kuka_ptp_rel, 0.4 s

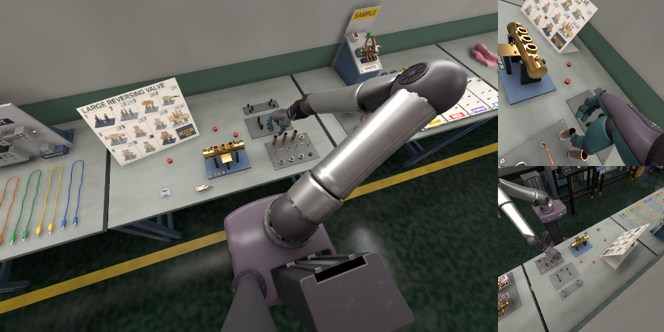R joints 67 51 44 106 1 22 -68, 483 -149 130, -8 4 -100, 86 51 -5, 30, tips 15 24 125, 24 70 125, 6 69 125, -10 40 66, -22 40 59. Torso joints 813. Base. Camera 3 133 823, 44 -14 -89, -30 -95 0

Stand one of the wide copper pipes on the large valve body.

PTP_REL {A1 1.38, A2 3.64, A3 0.47, A4 0.21, A5 -2.14, A6 -2.99, A7 -4.18}
GRIP(29.6)
